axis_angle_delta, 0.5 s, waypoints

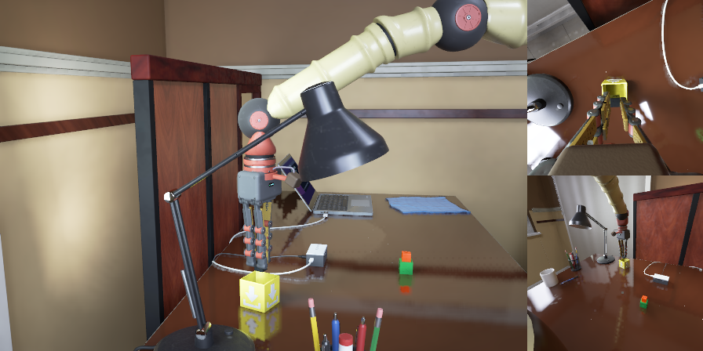R 486 683 857, 0 0 -100, 40 -92 0, 20. Camera -304 1208 1187, 82 -55 -17, -56 -83 -1

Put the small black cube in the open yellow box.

position: 0.2 0.1 -3.4; rotation: 0.63 0.62 0.48 0.2; gripper: 1.5
